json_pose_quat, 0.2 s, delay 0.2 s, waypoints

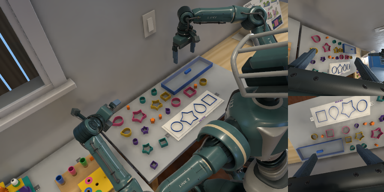R 466 -53 287, 0 0 -100, 0 100 0, 110. L 439 423 281, 52 -65 -56, -20 -73 65, 110. Base. Camera -140 649 963, 57 -40 -71, -66 -75 -10
{"right": {"position": [0.466, -0.053, 0.287], "rotation": [0.000, 0.000, 1.000, 0.000], "gripper": 0.110}, "left": {"position": [0.439, 0.423, 0.281], "rotation": [0.368, 0.883, 0.007, 0.290], "gripper": 0.110}, "base": [0.000, 0.000, 0.000]}

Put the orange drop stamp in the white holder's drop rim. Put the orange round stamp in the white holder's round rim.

{"right": {"position": [0.466, -0.053, 0.286]}, "left": {"position": [0.506, 0.398, 0.266], "rotation": [0.382, 0.868, -0.043, 0.315]}, "base": [-0.001, 0.000, 0.000]}
